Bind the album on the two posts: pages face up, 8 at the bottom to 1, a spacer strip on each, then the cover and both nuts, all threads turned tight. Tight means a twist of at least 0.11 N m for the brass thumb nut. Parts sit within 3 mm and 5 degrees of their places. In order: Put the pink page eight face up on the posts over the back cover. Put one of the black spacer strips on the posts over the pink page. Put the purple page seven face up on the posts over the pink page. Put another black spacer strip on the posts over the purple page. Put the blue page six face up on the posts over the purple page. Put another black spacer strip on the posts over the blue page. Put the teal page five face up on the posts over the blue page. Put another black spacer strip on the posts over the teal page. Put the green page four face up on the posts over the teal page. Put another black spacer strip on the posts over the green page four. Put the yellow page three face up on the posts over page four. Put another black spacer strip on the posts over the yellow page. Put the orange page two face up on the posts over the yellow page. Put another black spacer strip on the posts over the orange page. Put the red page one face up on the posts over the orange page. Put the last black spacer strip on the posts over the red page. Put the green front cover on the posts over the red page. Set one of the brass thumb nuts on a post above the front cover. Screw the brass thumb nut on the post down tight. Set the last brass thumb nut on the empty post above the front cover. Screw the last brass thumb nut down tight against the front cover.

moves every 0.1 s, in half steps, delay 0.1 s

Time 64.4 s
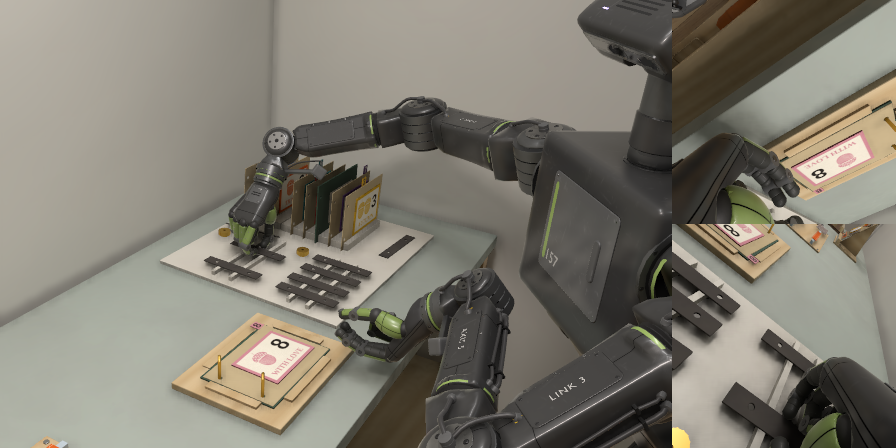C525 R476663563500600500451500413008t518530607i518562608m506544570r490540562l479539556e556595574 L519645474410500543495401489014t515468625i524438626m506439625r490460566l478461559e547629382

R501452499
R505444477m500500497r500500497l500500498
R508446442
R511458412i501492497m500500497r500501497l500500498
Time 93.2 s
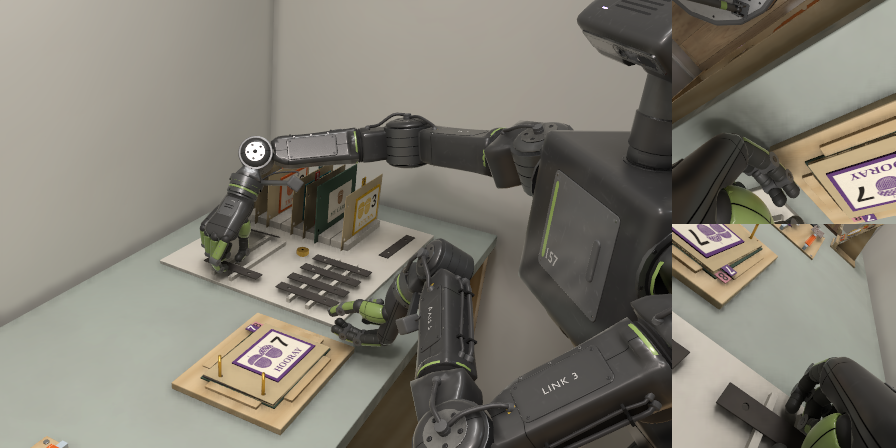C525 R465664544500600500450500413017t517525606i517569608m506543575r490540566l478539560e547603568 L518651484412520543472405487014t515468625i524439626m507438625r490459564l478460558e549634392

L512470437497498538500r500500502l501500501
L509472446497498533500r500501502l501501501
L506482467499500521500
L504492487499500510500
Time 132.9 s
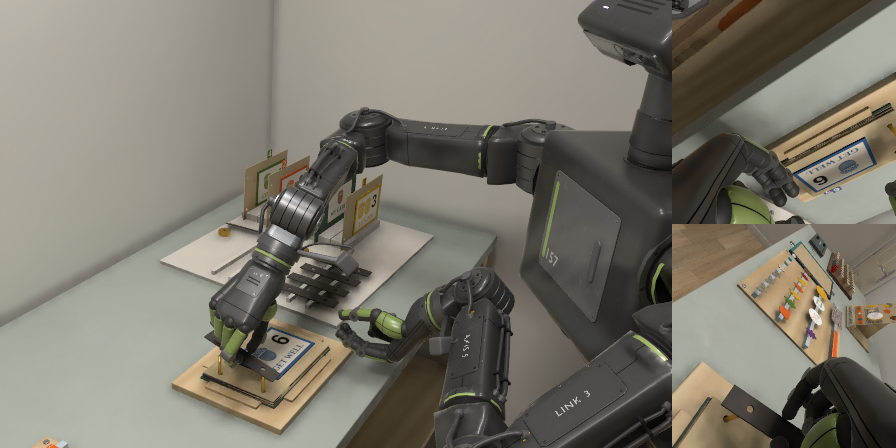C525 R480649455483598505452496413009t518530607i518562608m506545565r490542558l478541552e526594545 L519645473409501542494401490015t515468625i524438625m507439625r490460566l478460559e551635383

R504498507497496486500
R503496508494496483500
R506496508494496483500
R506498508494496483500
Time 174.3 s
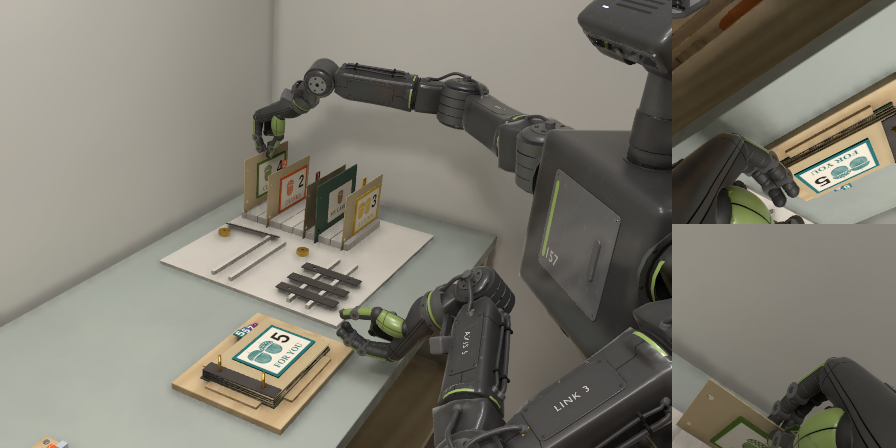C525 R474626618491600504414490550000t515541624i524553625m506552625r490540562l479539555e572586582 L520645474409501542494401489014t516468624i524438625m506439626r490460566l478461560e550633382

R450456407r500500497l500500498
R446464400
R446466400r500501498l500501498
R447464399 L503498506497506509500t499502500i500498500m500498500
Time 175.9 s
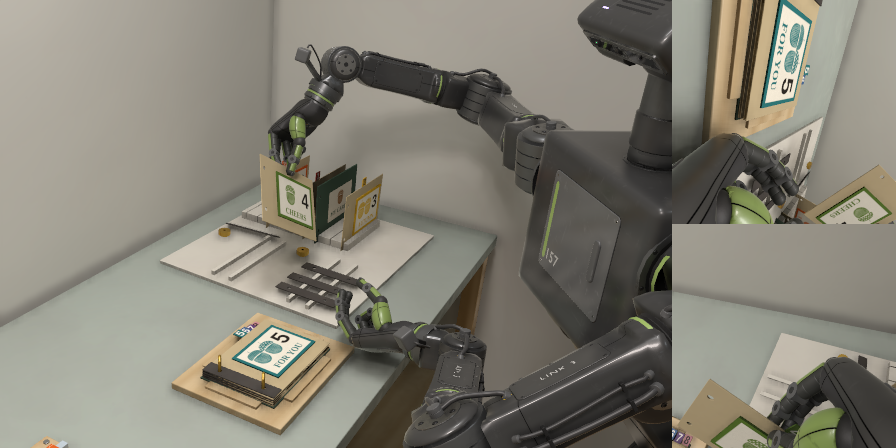C525 R495613548503566425417544535000t515541624i524553625m506552625r490542556l478542551e592584585 L523643498473461588572431492018t515470624i524436625m506437626r490460566l478461560e544624386

R570506464460500493500 L496482551494512519500e490490540
R543502477474502495500 L496480540497504506500
R518500489487502499500 L498490517
R504498496496500499500 L499496501
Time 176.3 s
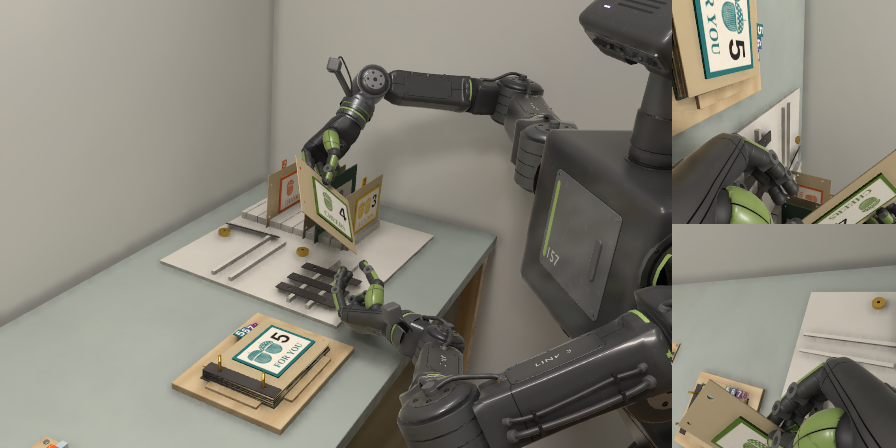C525 R507613541505545411419554523000t515541624i524553625m506552625r490542556l478542551e602584585 L523640508486462591580441487018t515470624i524436625m506437626r490460566l478461560e542623392

hold
hold
R503498500
L503498503
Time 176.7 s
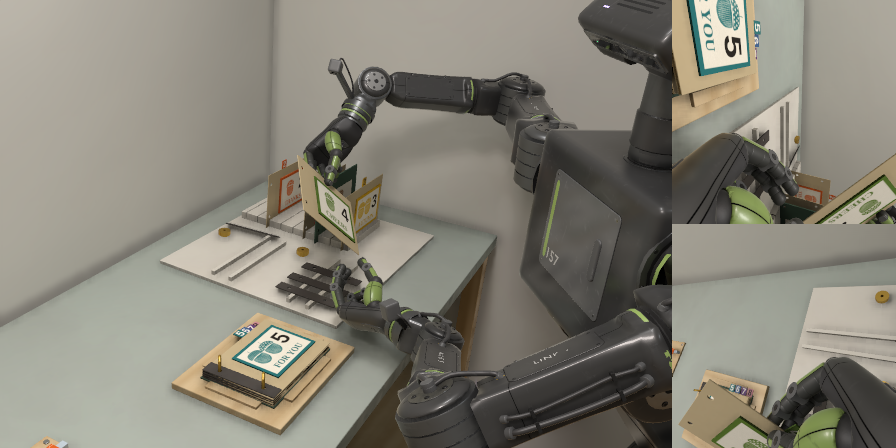C525 R507613540506545411420555522000t515541624i524553625m506552625r490542556l478542551e601584585 L522640508486462591580441487018t515470624i524436625m506437626r490460566l478461560e542623392

L505496521504502498500e511520518
L506492541508504497500e521538530
L500484552508502497500e524542542
L496478554e523536546
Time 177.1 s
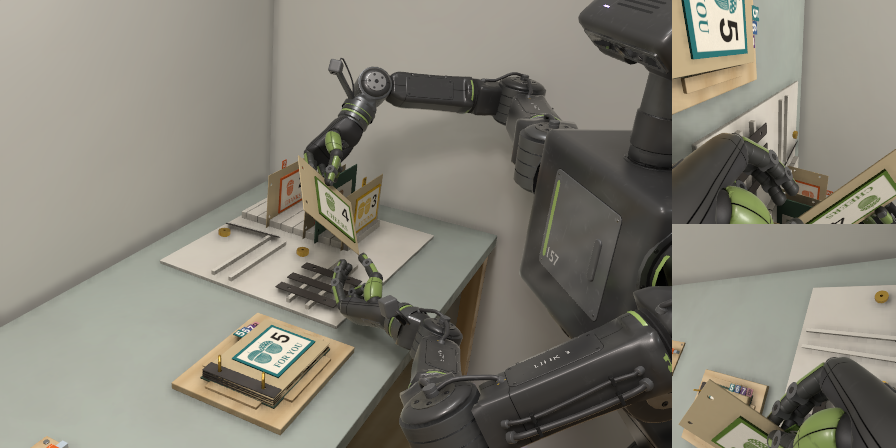C525 R507613541506545411420555522000t515541624i524553625m506552625r490542556l478542551e601584585 L523639514487458590579440484018t515470624i524436625m506437626r490460566l478461560e546629397

L496478545501500499500e521528539
L498482531t500495500i500505500m500506500e517520529
L499490516e513514518
Li500505500m500506500e510512510
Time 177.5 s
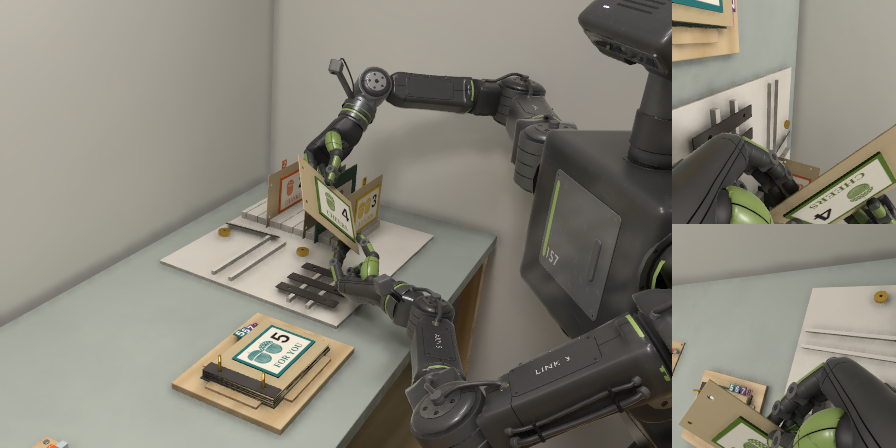C525 R508613541506545411420555522000t515541624i524553625m506552625r490542556l478542551e601584585 L522635523487457589578440483014t515468624i524439625m506440626r490460566l478461560e550634403

Lt500496500i500505500m500506500
L500498497i500505500m500506500
Lt500496501i500506500m500506500
Lt500496500i500506500m500502499
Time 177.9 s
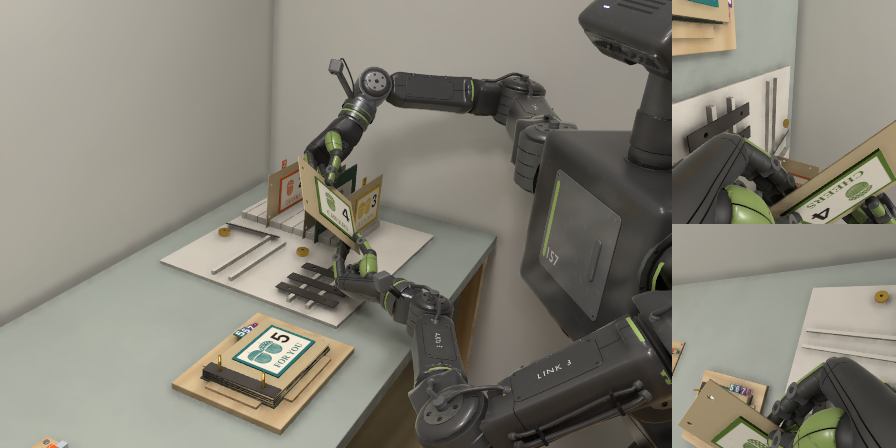C525 R508613541506545411420555522000t515541624i524553625m506552625r490542556l478542551e601584585 L522635524487457589578440483003t515464624i524445626m506447626r490460566l478461560e550635403

Lt501496498i499501499m500502498
Lt501491496i499502498m499504497r500499498l501500498
Lt502487495i498504497m499507497r500500497
Ri498491496m499492496r500501499 Lt501488496l501500497
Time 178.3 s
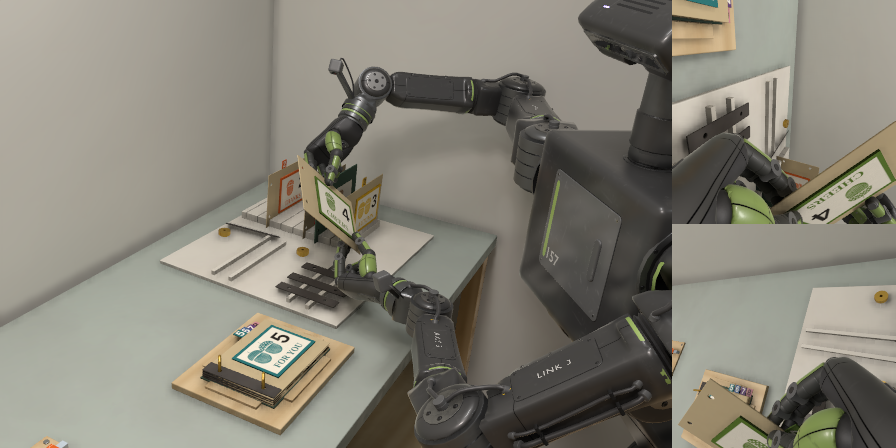C525 R508613541506545411420555522000t515541624i524553625m506552625r490542556l478542551e601584585 L522635524487457589578440483000t515462624i524447625m506447625r490460565l479461559e550635403

Rt501512495i498493497m499494497 Lt501490497r500500497
Rt500504499i499498499m500498499r500501500 Lt501491497m500506497r500500497l501500497
R501496501t500499500i500501500m500501500r500499501 Lt501492498i500504499m500505498
Rt500497500i500503500m500504500 Li500503499r500500497l500500498
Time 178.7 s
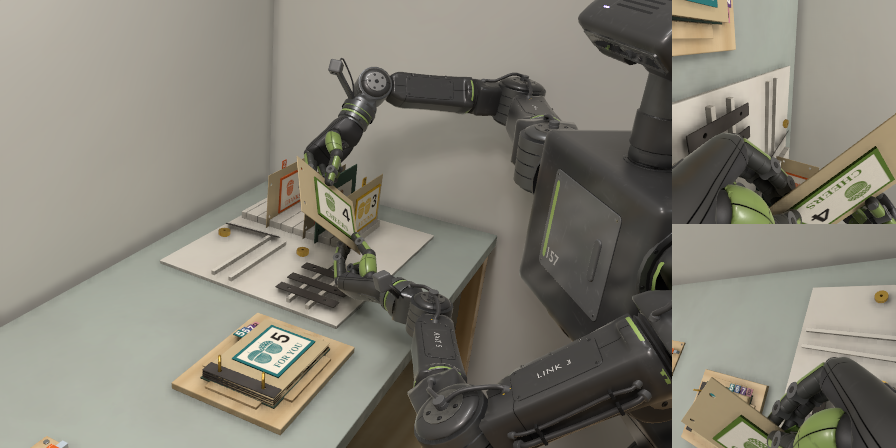C525 R508613541506545411420555522000t515540624i523554625m506552625r490543556l478542551e601584585 L522635524487457589578440483000t515462624i523447625m506448625r490460561l479461555e550635403

R502492507t500500499i500501500m500501500 L503498494501500499500t501493498m500504498l500500498
R498480531501498501500t500499500i500502500m500502500 L502504477503496491500r500499497l500500498e515520487
R497474550503492506500t500491500i500508500m500509500r500499502l500499501 L500510456504488481500l500499498e530538474
R495490534512476517500t500479500i500520500m500520500r500499504l501498505 L497506448507478469500t500494498e542548476
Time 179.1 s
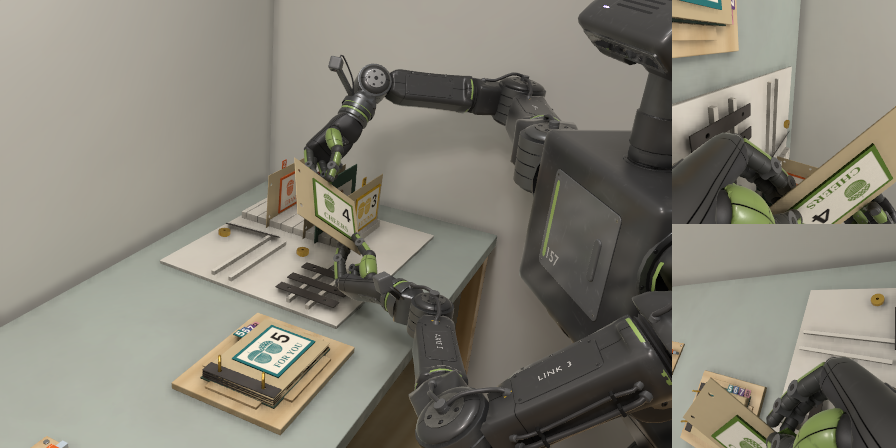C525 R507611546506545411419554522003t515538624i524556625m506555625r490542557l478542551e600585585 L521636520482457589576436484000t515462624i524446625m507448626r490460558l479461553e553639400

R493512507521460525500t500473500i500526500m500522500l500499504 L493498446511472456500r500498499l500499499e539538487
R491526489524454530500i500520500m500521500r500500506l501498504 L490496447512470449500i499503499m499503499l500499499e527524498
R491530483525452532500m500512500l500499504 L488494448512468449500e510510504
R492532482527452533500t500496500r500500504l501499504 L488494448511468447500e505506510
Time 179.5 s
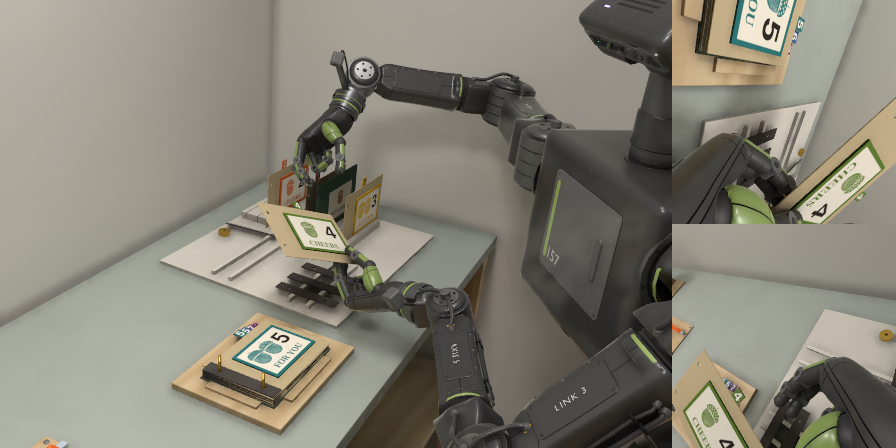C525 R506615548521560423407536503055t515512624i524582626m506581625r490540562l478539556e594585585 L518636509451462579553415492000t515463624i524446625m506448625r490458557l478459551e559645397

R494530483527452533500l500500502 L488492451512468449500e495494511
R495528482525452532500r500500502l500500502 L488492451512468449500e475474509
R497528480525450532500l500500501 L486490448512468449500e459460506
R497530480525450532500 L483500445510470452500e460458493
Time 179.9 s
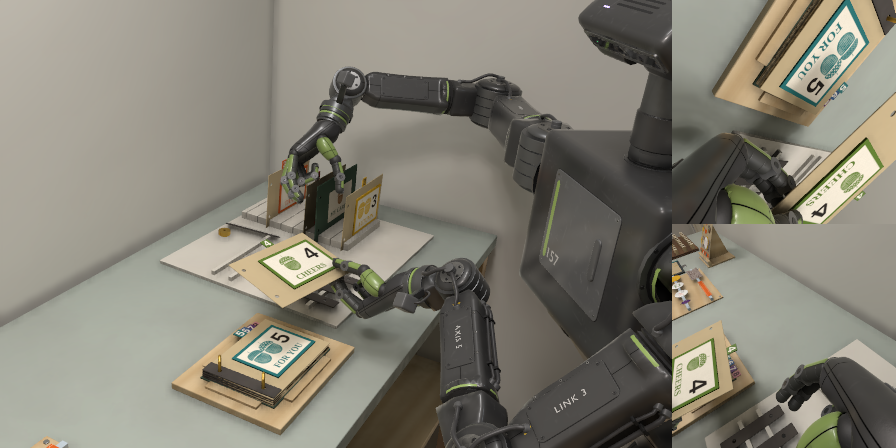C525 R504622545528579446405515473060t515509624i524584625m506584625r490540566l478539559e588586585 L514636497423482561518402493001t515463624i524446625m506448626r490458557l478459551e555640398

R497530480524452533500 L478512444509472459500e468462481
R499530480525452535500 L478524450506482476500e479472467
R501532479527452533500 L483534462503494491500t499493498l501500501e493492463
R499532480525452532500 L492524479501500499500
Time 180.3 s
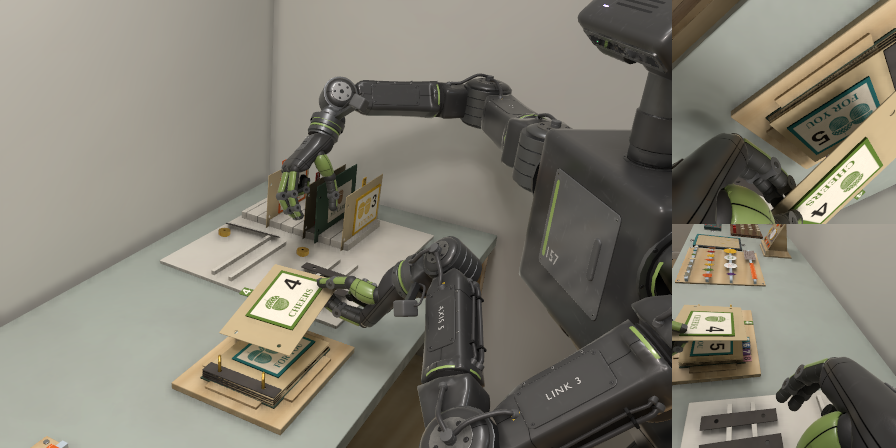C525 R503630543522594472419502441060t515509624i524584625m506584625r490540566l478539559e584586584 L509641486412500547494401489001t515463624i524446625m506448626r490458557l478459551e550635391

R501532482525452532500
R502542483524452530500
R502554486521458528500
R501560490513474518500
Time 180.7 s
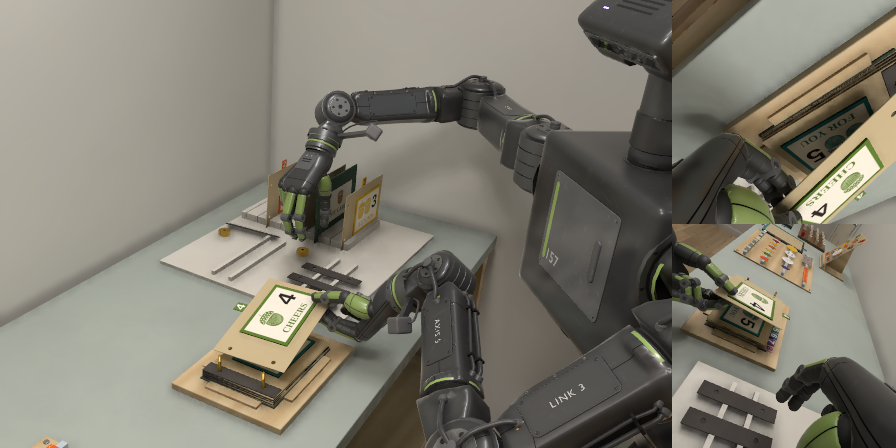C525 R502640540506600495445499416060t515509624i524584625m506584625r490541566l478539559e582586584 L509643484412500547494401488000t515463624i524446625m506448626r490458557l479459552e551635390

R503556494
R503534497500498503500
hold
hold
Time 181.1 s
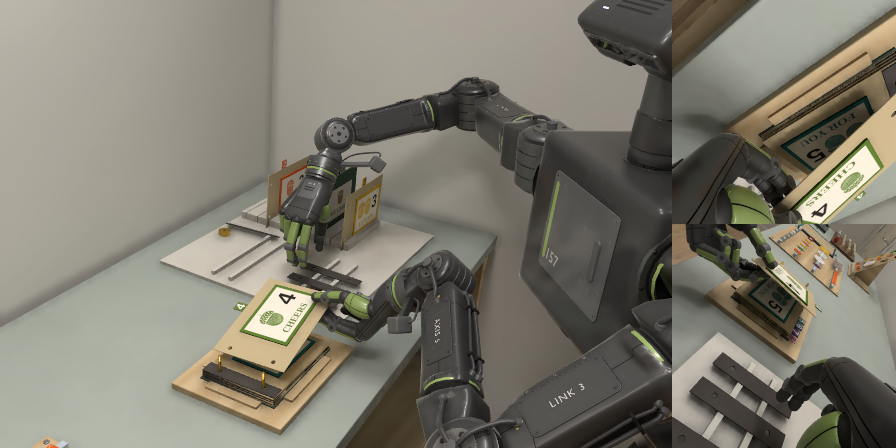C525 R502650539500600500452500412060t515509624i524584625m506584625r490540566l478539559e581586584 L508643484412500547494401489000t515463624i524446625m506448626r490458557l479459552e551635390

hold
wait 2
Rt500499500i500502500m500499500
Rt500495501i498507501m499490497
Rt500487500i495514500m499471481
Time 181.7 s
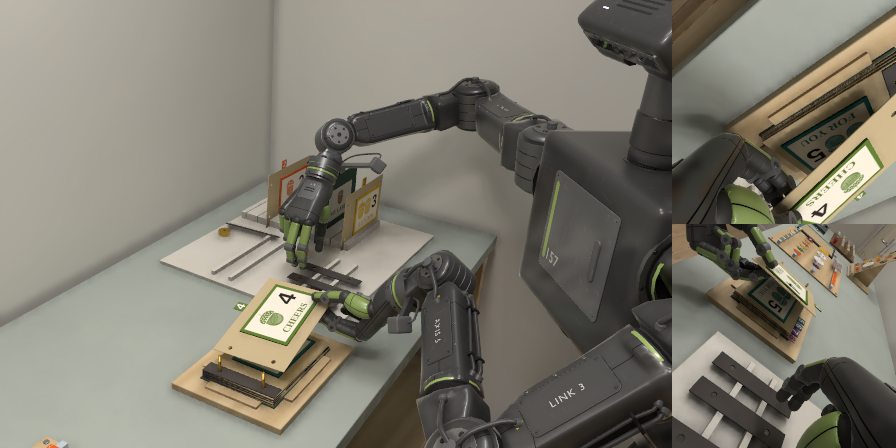C525 R502650539500600500452500412061t515508625i523587626m506581625r490540566l478539559e581586584 L508643484412500547494401489000t515463624i524446625m506448626r490458557l479459552e551635390

Rt500482499i494518499m499465463
Rt500484498i493514497m500473460
Ri498508498m500490472
Ri498503499m501496486 Lt498493498m500502499
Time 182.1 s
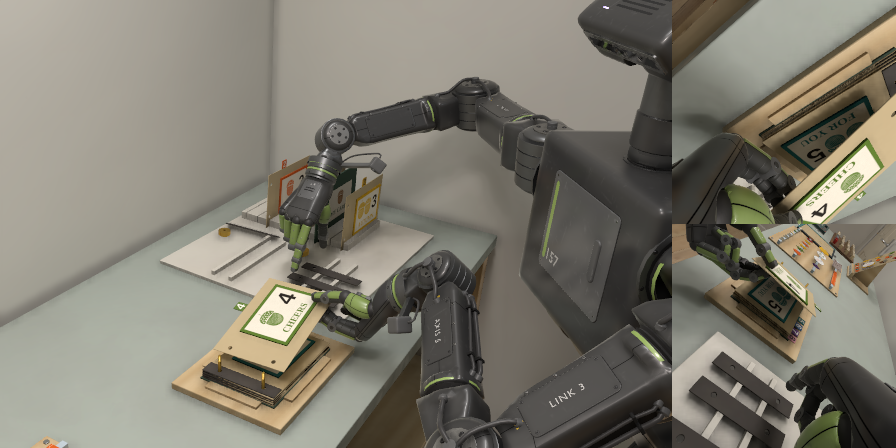C525 R502650539500600500452500412071t515489623i516605624m505545581r490540566l478539559e581586584 L508643484412500547494401489000t515463624i524446625m506448626r490458557l479459552e551635390

Rm501499493
hold
hold
Rt500511501i499488502 L504502498496500504500
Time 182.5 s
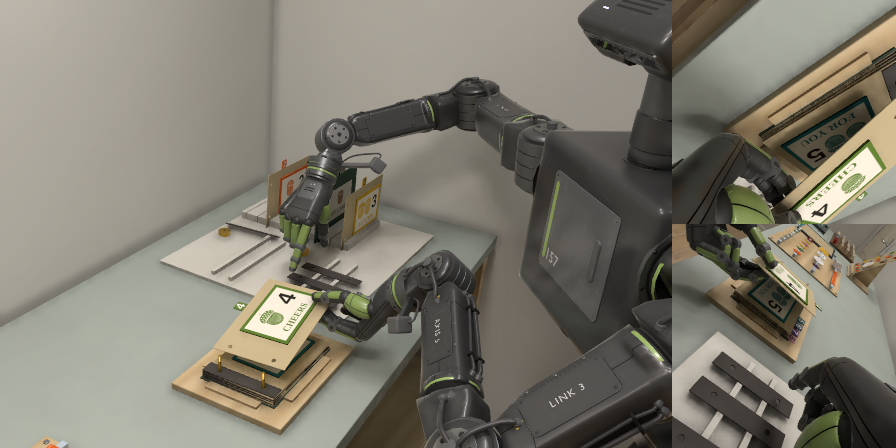C525 R502650539500600500452500412072t515488623i515606624m506544575r490540566l478539559e581586584 L508643484412500547494401489000t514462624i524446625m506448626r490458557l479459552e551635390

L506508500492500512500
Rt500513501i500486500 L506510500489500515500
Rt500510496i500489492 L506510500491502513500
Rt500506497i500495497 L504506501493502510500
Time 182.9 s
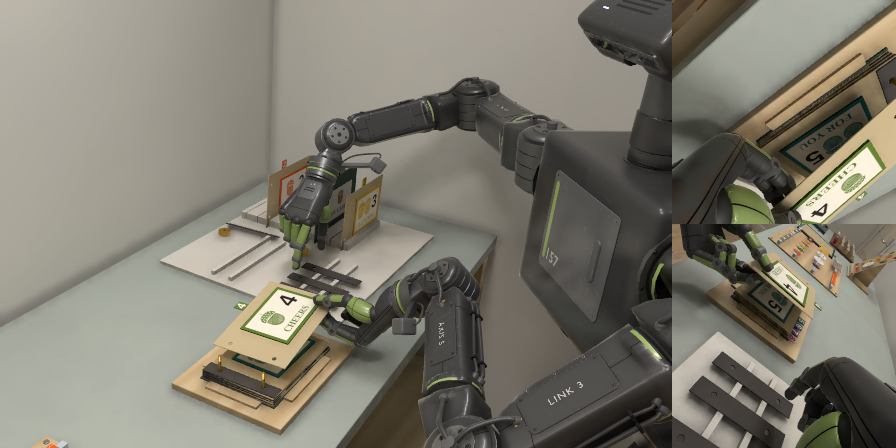C525 R502650539500600500452499412048t515503624i515588624m506544575r490540566l478539559e581586584 L509645485412495548503400495000t514462624i524446625m506448626r490458557l479459552e551636391

Rt500505494i500497494 L503504497496500507500
Rt500503500i500499501 L495502485
Rt500505503i501493499m500500497r500500497l501500498 L489502473499500501500
Rt500500498i500500498m500500499r500499500l501500500 L488500472
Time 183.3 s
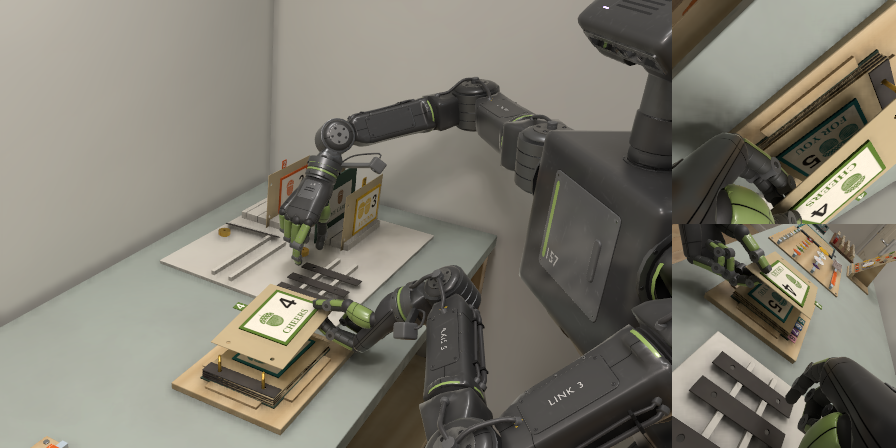C525 R502650539500600500452499412040t515509622i515584621m506544574r490541566l479539559e581586584 L508647482412494548506400497000t514462624i524446625m506448626r490458557l479459552e551635388

Rt500501497i500500499 L491502478
Rt500504496i500498500m500500499r500500499l500500499 L495500487
Rt500499497i500501499m500500501r500501500l500500501
Rt500498498
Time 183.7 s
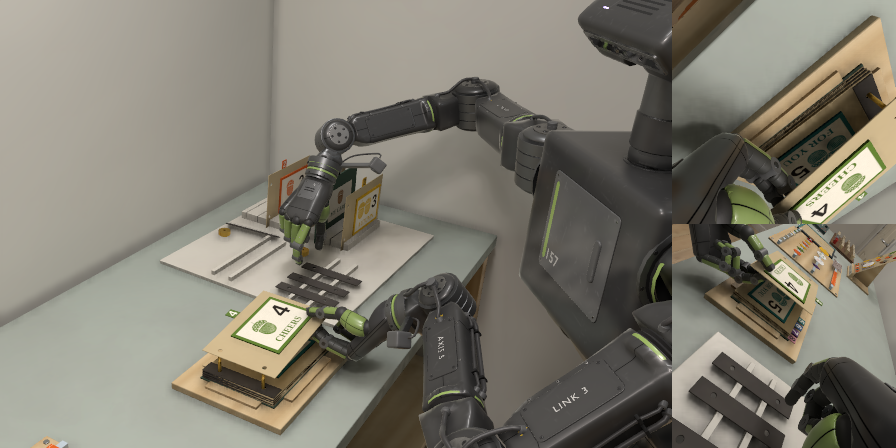C525 R502650539500600500452500412036t515512618i515582619m506544573r490540565l479539558e581586584 L506647479413494548506400498000t514462624i524446625m506448626r490458557l479459552e551635385

Rt499497499i500503499l500500501
Rt500502496i500497492
Rt501510491i501492493 L504498498501500499500
Rt500504499i500497500m500500499r500500499l500500499 L504498498504502496500
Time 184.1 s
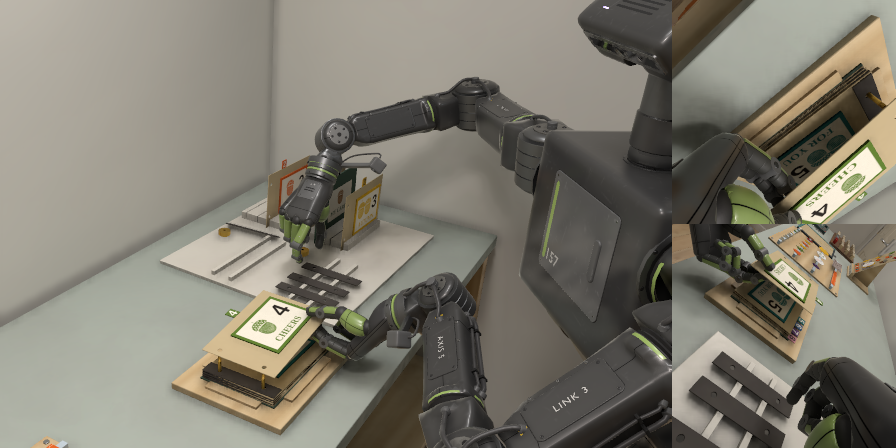C525 R502650539500600500452500412034t515513613i516580612m506544574r490541566l479539560e581586584 L507647479413494548505400497000t514462624i524446625m506448626r490458557l479459552e551635385

Rt500500497i500498496m500500501r500500501l501500500 L501500499
Rt500501495i500498495l500500501 L501504499
Rt501502494i501498494m500500501l500500501 L503506500
Rt501503496i501497498 L501506499501500501500
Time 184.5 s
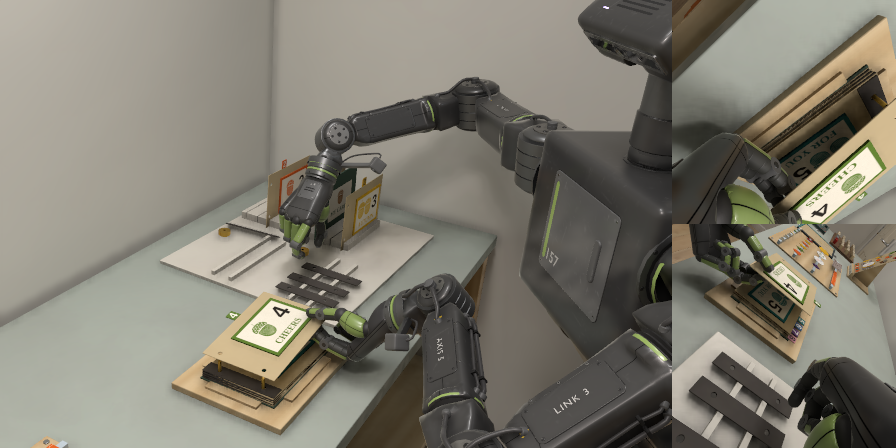C525 R502650539500600500452500412029t516516608i516577608m506544575r490541566l479539560e581586584 L507648479413495549504400496000t514462624i524446625m506448626r490458557l479459552e551635385

Ri500499500 L501502499504500498500
Rt500502500i500496500m500500498r500500499l500500499 L503500497507500496500t499493497i500502499m500503498
Ri500499500m500500499 L503498497
Rt500502500i500498500 L503498497503500500500
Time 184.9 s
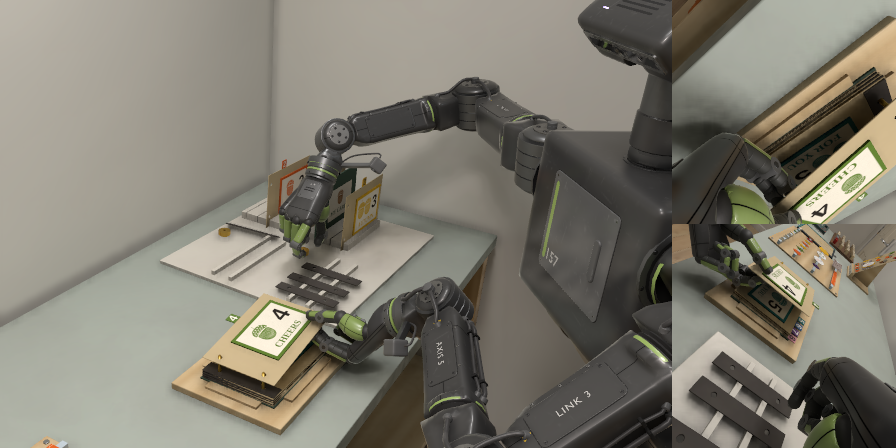C525 R502650539500600500452500412026t516518607i516574607m506544574r490541566l479539559e581586584 L506649479413495549502400492000t515462624i524446625m507448625r490458557l479459552e552636384

Ri500501500m500500501
hold
R506500500t501504500i501496500
R523512505501502499500 L500498497506500497500
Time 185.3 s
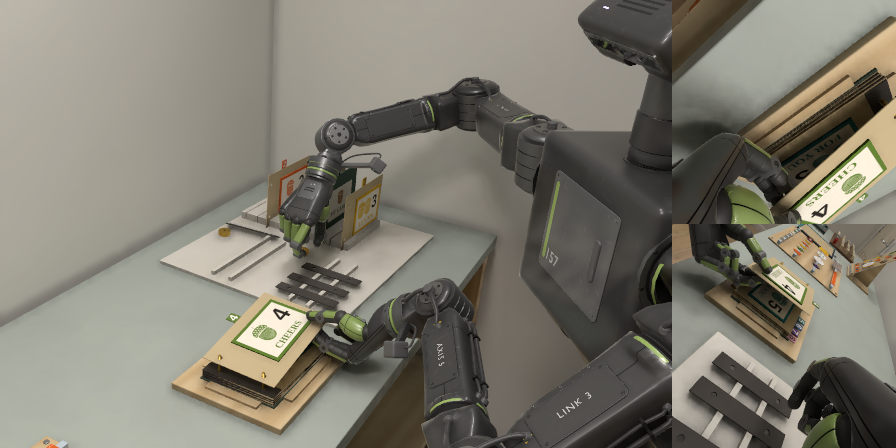C525 R502650539500600500452500412023t516520607i517573607m506544574r490541566l479539559e581586584 L506649479413494548502400492000t515462624i524446625m507448625r490458557l479459552e552636384

R543528510i500496500 L501498496511502494500
R551542512500502500500t500500499i500499500 L501496496514502494500
R550550514500502500500t500502499i500498499m500500498r500500499l500500499 L501496496514500494500t500495499m500502499
R530546509t500499500i500499500m500500499r500500501l501500500 Lt500498500i500501500m500501500
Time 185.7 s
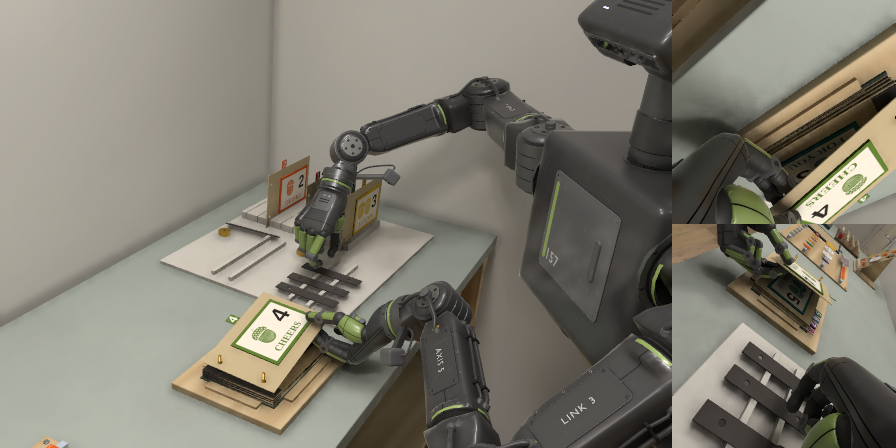C525 R512659542500600500451500413018t517523606i517569607m506544574r490541565l479539559e588586585 L506649479413494548497402483001t515462624i524446625m507448625r490458557l479459552e554637381

R511536502t500502500i500497500m500500499r500500499l500500499 L501496499t500501500i500499500m500499500
R503518497t500500501i500500501m500500501r500500501l500500501 L500494503497500494500t500503500i500497500m500497500
Rt500503499i500497499m500500499r500500499l500500499 L503492506494500489500t500505500i500495500m500495500
R501498499501502501500t500501500i500502500m500500501r500500501l500500501 L509492511491500481500i500495500m500496500
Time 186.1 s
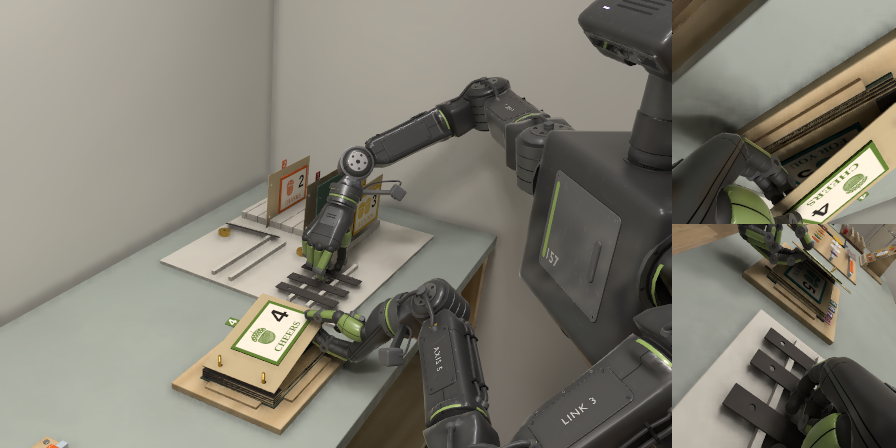C525 R513664543501600500451500413016t517525606i517567607m506544573r491540565l479539559e588586585 L506648479412499548493402484007t515465624i524443625m507444626r490458557l479459552e552636382

L513494518488500475500t500501500i500497500
R503498500500500500500 L519500526485500472500
L525504532486500474500
L529504530489500479500e483480547
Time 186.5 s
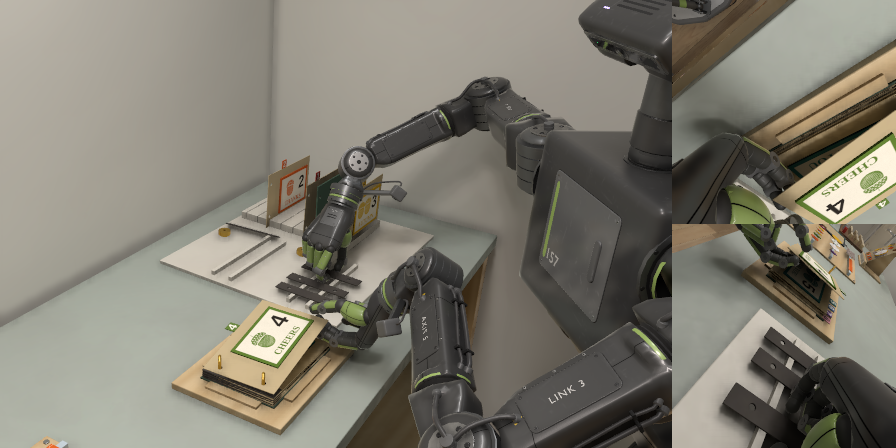C525 R513664543500600500450500413016t517525606i517569607m506544574r491540566l478539560e588586585 L510649485414520547474404494011t515467624i524440625m507442626r490458557l479459552e548632392

L533502523494500489500e483476533
L538500503499498501500e493490510
L539496482503498511500i500499500m500496500r500501502l500501502
L528488458505496521500t500501500r500503504l501503503e514520467
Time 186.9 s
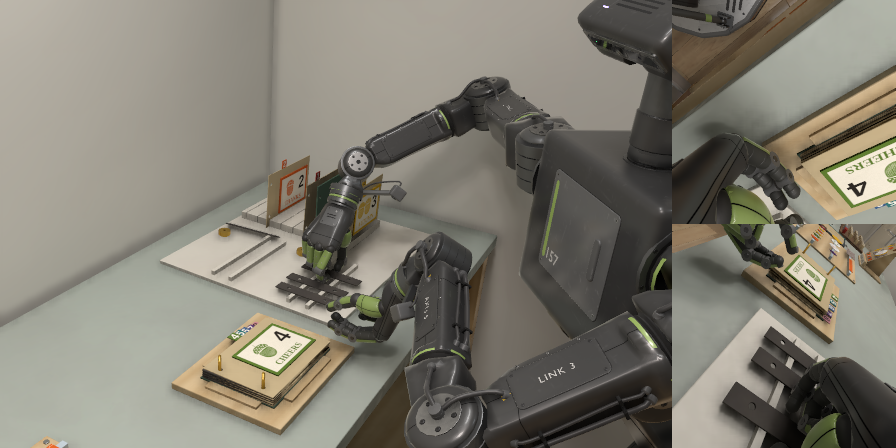C525 R513664543500600500450500413016t517525606i517569607m506544574r491540566l478539560e588585585 L517650486414522546473404495011t515466624i524440625m507441626r490458557l479459552e546630394

L516482441507494528500r500501506l500501505e521524451
L509480440508494529500i499500500r500501504l500501504
Ri500499500 L507482452507494525500
L503490473502496515500r500500502l500500502
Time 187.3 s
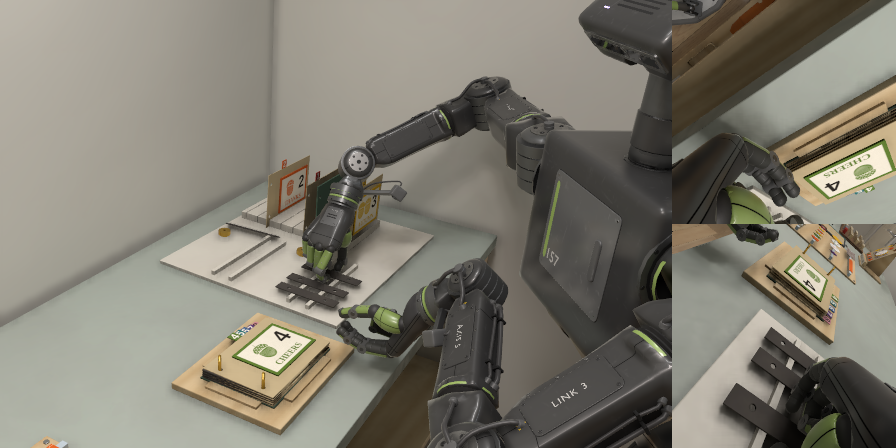C525 R513664543500600500450500413016t517525606i517569607m506544574r491540566l478539560e588585585 L520645474410502543492401490014t515467624i524439625m507438626r490460563l479461557e550633383

hold
Lr500500502l500500502
Lr500500502
hold
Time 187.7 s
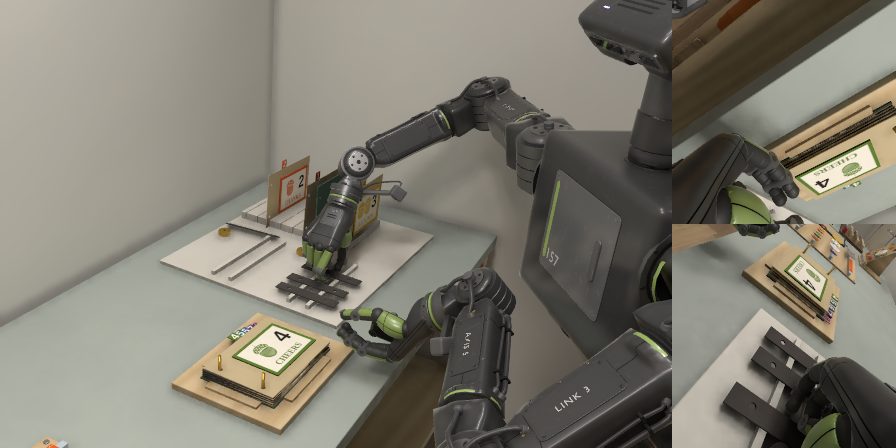C525 R513664543500600500450500413016t517525606i517569607m506544574r491540566l478539560e588585585 L520645474410500543495401490014t515467624i523439625m507438626r490460566l478461560e550633383

R501496496
Rt501505500i501495500
R501496499
Ri500495500
Rt500502500i500495500
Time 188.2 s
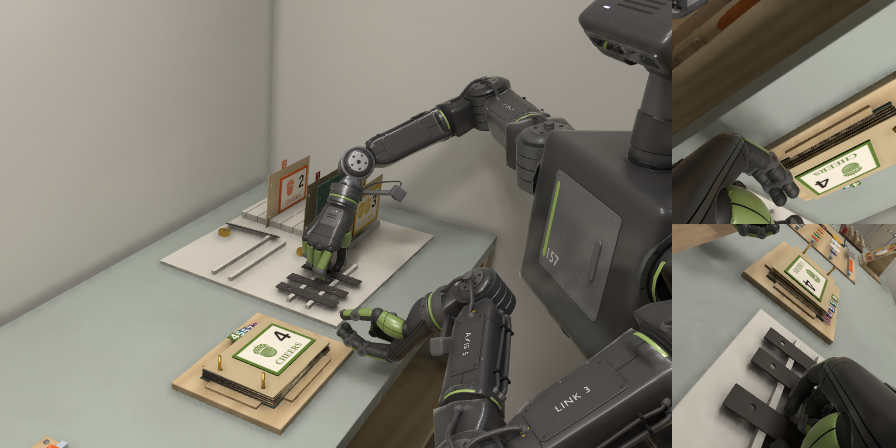C525 R513664543500600500450501413010t518529606i518564607m506544574r491540566l478539560e588585585 L520645474410500543495401490014t515467624i523439625m507438626r490460566l478461560e550633383

hold
Rt499498499i500499499
Rt500501498i501498498m500500498r500500498l501500498
Rt501504498i501496498m500500497r500500497
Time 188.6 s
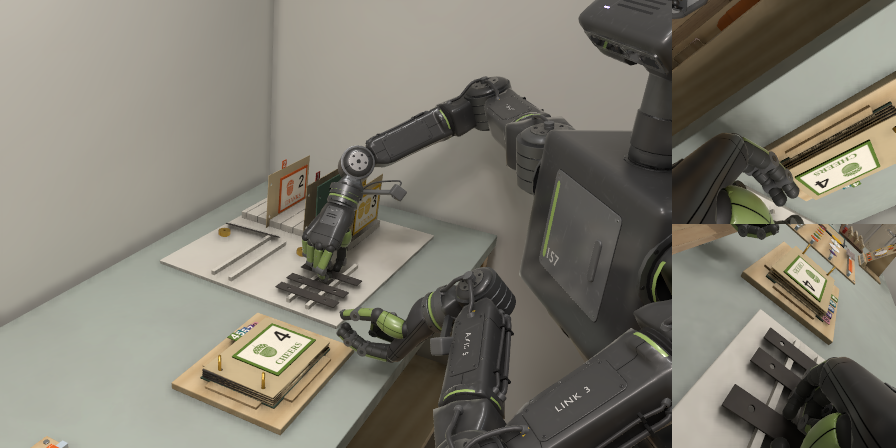C525 R513664543500600500450500413009t517529606i518562607m506544574r491540566l478539560e588585585 L520645474410500543495401490014t515467624i523439625m507438626r490460566l478461560e550633383

Ri501496498m500500497l501500497
Rt500505498i500494498m500500497r499500497
R501496499t500505498i501493498m500500497r499500497l501500497
R501490499m500500497r500500497
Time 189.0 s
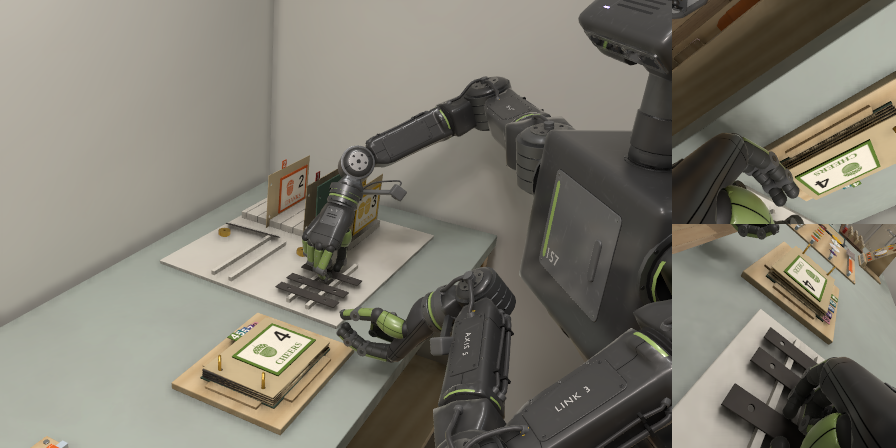C525 R513664543500600500450501413009t518530606i518563608m506544570r490540562l479539556e588585585 L520645474410500543495401490014t515467624i523439625m507438626r490460566l478461560e550633383

R501482499m500500497r500500497l500500498
R501460496m500500497r500501497l500500498
R498440487
R483440454i501493496m500500497r500501498l500501498
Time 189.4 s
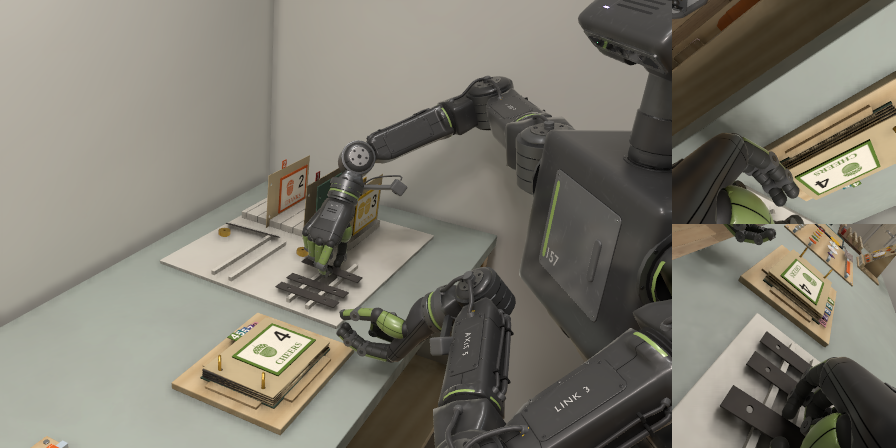C525 R513658542500600500450500413008t518530607i518562608m506544566r490541559l479539554e590585585 L520645474410500543495401490014t515467624i523439625m507438626r490460566l478461560e550633383

R466452416500498500500
R454468394 L500498497
R449480384500498500500m500501498r500501499l500501499
R449486381
